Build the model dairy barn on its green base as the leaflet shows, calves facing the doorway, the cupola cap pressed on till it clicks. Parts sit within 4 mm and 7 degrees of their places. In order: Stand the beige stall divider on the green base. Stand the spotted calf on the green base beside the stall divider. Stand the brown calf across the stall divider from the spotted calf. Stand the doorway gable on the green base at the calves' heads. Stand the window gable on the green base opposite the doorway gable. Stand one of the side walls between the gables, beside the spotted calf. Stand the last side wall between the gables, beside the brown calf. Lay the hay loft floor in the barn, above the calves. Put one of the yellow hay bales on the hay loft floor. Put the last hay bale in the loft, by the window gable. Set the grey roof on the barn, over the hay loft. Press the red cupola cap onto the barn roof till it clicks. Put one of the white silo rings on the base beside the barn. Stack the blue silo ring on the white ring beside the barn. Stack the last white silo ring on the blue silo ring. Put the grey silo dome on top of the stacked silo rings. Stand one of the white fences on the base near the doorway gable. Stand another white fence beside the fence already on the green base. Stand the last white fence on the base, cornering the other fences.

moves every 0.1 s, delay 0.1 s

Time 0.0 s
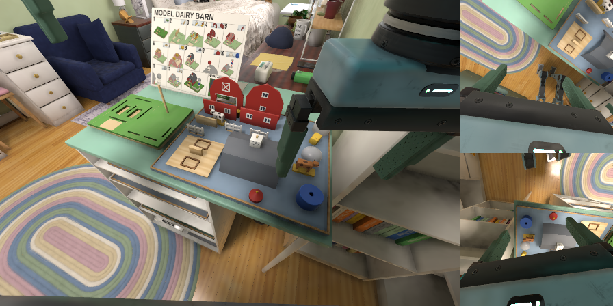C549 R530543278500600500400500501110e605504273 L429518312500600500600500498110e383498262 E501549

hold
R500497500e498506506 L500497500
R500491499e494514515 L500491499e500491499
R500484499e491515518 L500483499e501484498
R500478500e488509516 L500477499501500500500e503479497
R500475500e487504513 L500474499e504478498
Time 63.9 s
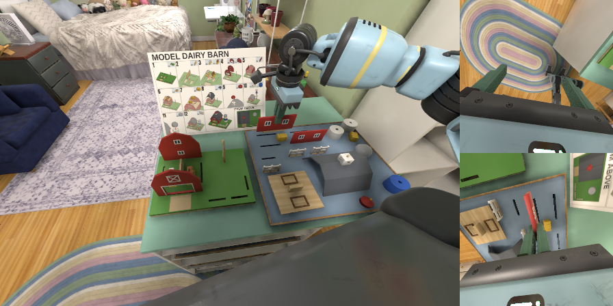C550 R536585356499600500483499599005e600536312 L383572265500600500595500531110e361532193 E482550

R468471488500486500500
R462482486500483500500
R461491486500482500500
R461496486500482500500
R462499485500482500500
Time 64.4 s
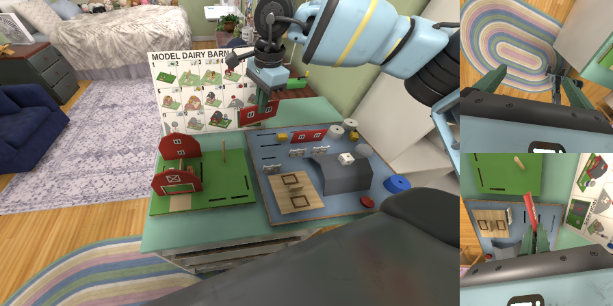C550 R518573349499600501455499589005e589529315 L383572265500600500595500531110e361532193 E482550

R462499485500482500500
R461498486500482500500e468494505
R461499486500482500500
R461499485500482500500
R461498485500483501500
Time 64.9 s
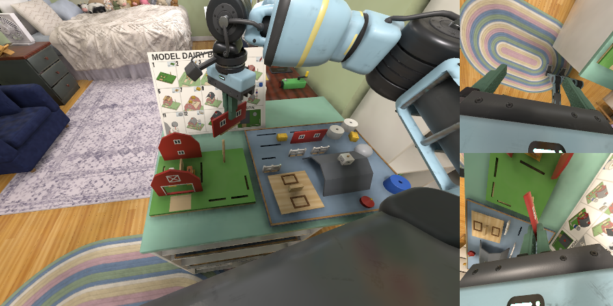C550 R497572341500600500427500569005e572527319 L383572265500600500595500531110e361532193 E482550

R461498486500483501500
R462499486500482500500
R462499485500482500500
R461498485500482500500
R461498486500482500500
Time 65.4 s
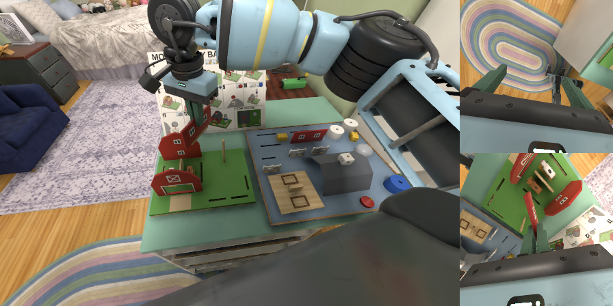C550 R475571332499600500409499540005e553527318 L383572265500600500595500531110e361532193 E482550

R462498486501482501500
R462499485501482501500
R462500485500482500500
R461503486500482500500
R463512487500483501500
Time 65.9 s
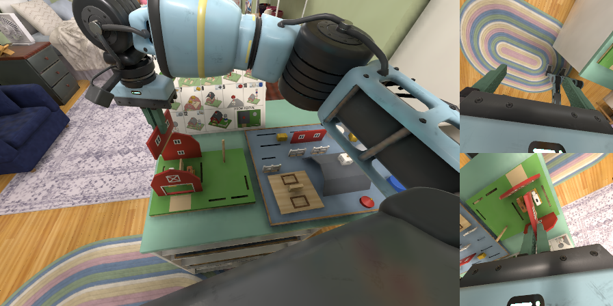C550 R454571324499600500400499506005e532527313 L383572265500600500595500531110e361532193 E482550

R467523488501485501500
R477537491501490500500
R488546496500494500500
R495548499
R499545500
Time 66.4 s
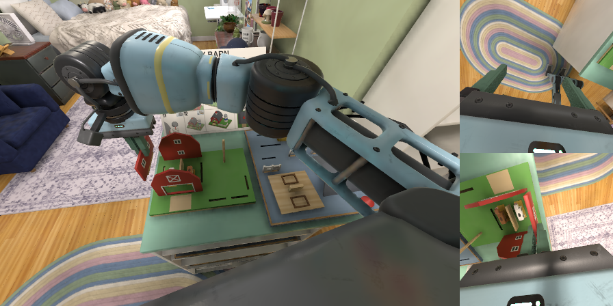C550 R441586319499600500401499486005e518535306 L384572265500600500595500531110e361532193 E482550

R501534500
R501520500
R500509500
hold
hold
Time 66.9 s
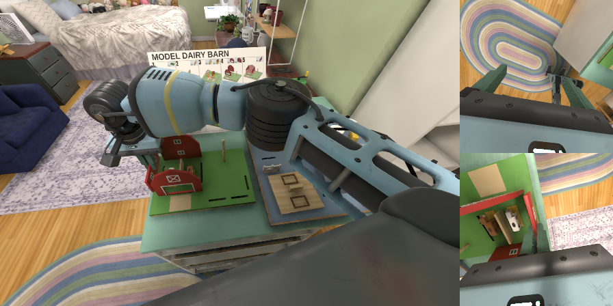C550 R441602319499600499401498486005e518544307 L383572265500600500595500531110e361532193 E482550

hold
R501500500
R502500501501500499500
R504501501
R505502501
R505502501
R505502500
